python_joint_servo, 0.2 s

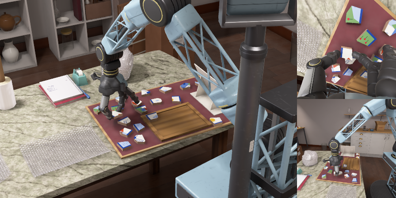R joints -26 36 -20 102 15 44 71, 716 125 819, 1 -2 -100, 31 -95 2, 33, tips 0 -30 176, 30 111 168, 0 27 178, -30 111 168. Torso joints 371. Base. Camera -690 913 1878, 70 -48 -53, -57 -82 -2
arm.servo_j([-0.457, 0.624, -0.349, 1.781, 0.262, 0.777, 1.240])
arm.gripper.move(0.033)
arm.move_thumb(0.000, -0.030, 0.176)
arm.move_index(0.030, 0.111, 0.168)
arm.move_middle(0.000, 0.027, 0.178)
arm.move_ring(-0.030, 0.111, 0.168)
torso.move(0.371)
base.move(0.000, 0.000, 0.000)

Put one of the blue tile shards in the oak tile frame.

arm.servo_j([-0.442, 0.569, -0.372, 1.879, 0.283, 0.742, 1.268])
arm.gripper.move(0.019)
arm.move_thumb(0.000, -0.026, 0.176)
arm.move_index(0.030, 0.110, 0.169)
arm.move_middle(0.000, 0.021, 0.177)
arm.move_ring(-0.030, 0.110, 0.169)
